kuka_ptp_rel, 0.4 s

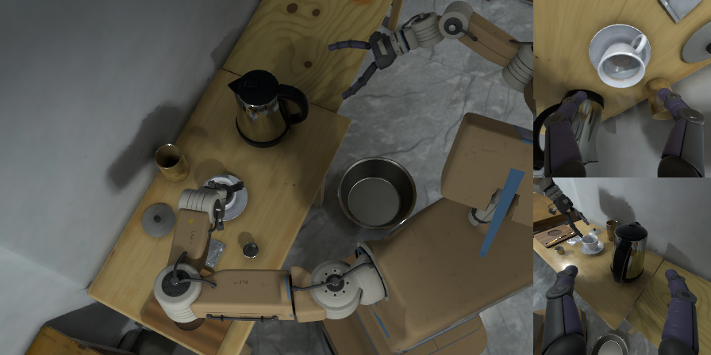R joints 71 21 -59 62 -53 17 137, 556 -18 270, 22 88 -42, 97 -24 0, 126, tips 0 -74 146, 0 74 147. L joints 87 70 -101 108 -49 -17 19, 450 400 135, 46 -10 -88, 23 97 0, 108, tips 0 62 146, 0 -62 147. Torso joints 480. Base. Camera -113 408 1513, 36 -10 -93, -42 -90 -7

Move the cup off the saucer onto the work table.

L: PTP_REL {A1 -7.85, A2 -4.07, A3 -1.72, A4 -6.92, A5 9.68, A6 -1.20, A7 -4.80}
L: GRIP(108.1)
